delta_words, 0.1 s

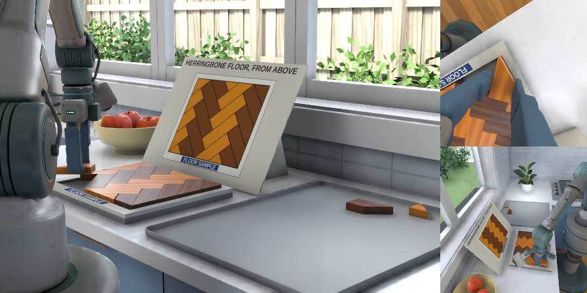R -308 328 1420, 0 100 -1, 6 1 100, 38. Base. Camera 379, 0 20 98, 100 1 0

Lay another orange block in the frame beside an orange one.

R near 2 tipaway 0 close 4 B500500500
